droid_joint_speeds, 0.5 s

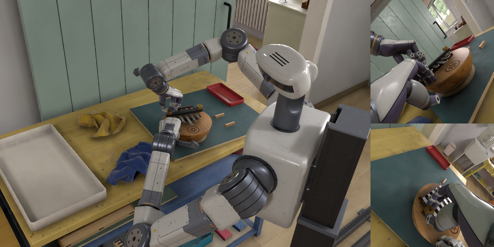R joints 116 22 -121 85 -78 107 -24, 555 -203 920, 0 0 -100, -23 -97 0, 16, tips 15 32 123, 24 64 124, 7 63 124, -10 42 56, -22 42 51. L joints 42 20 -54 114 46 -45 4, 476 -128 877, 24 -54 -81, -32 74 -59, 31, tips 15 -24 124, 21 -69 125, 4 -71 126, -12 -70 122, -27 -72 109. Torso joints 569. Base. Camera -140 915 1748, 40 -73 -56, -86 -51 4

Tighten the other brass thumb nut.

[-0.12, -0.10, -0.01, -0.47, 0.48, 0.20, 0.69, 0.99, 0.001, 0.003, -0.002, -0.001, -0.003, 0.000, 0.000, 0.000, 0.000, 0.000, 0.000, 0.000, 0.000, 0.000, 0.000, 0.00, 0.00, 0.00, 0.00, 0.00, 0.00, 0.00, 0.71, 0.000, 0.000, 0.000, 0.000, 0.000, 0.000, 0.001, 0.002, -0.001, 0.000, 0.000, 0.000, 0.000, 0.000, 0.000, -0.001, 0.000, 0.000, 0.000]
